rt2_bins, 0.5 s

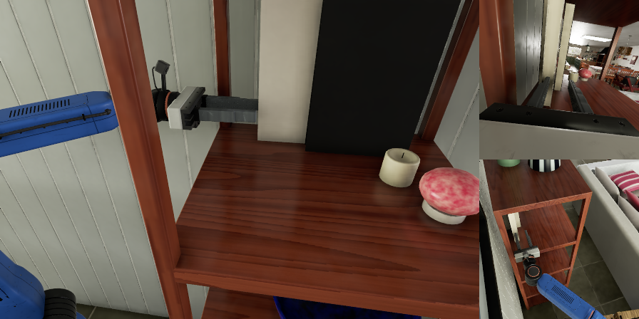R 588 -597 1228, 20 -98 0, -98 -20 0, 48. Camera 16 -781 1500, 78 29 -55, 34 -94 -1

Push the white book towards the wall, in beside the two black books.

0 131 109 128 128 128 128 159
